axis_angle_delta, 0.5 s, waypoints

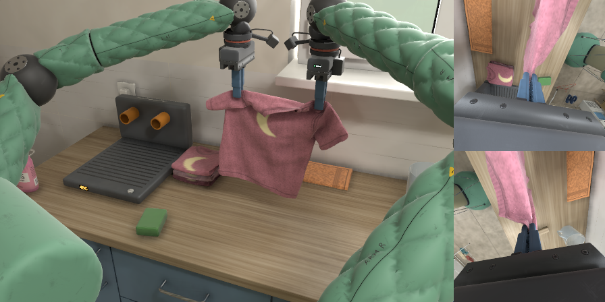R 819 -184 372, 0 0 -100, 100 0 0, 3. L 819 26 373, 0 0 -100, -100 0 0, 4. Camera -114 -372 744, 80 37 -47, 41 -91 -2

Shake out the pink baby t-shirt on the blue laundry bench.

right position: -0.1 -0.1 -0.1; rotation: -0.42 -0.09 0.90 0.6; gripper: 0.6
left position: -0.1 0.0 0.0; rotation: 0.44 -0.07 0.89 0.1; gripper: 0.1
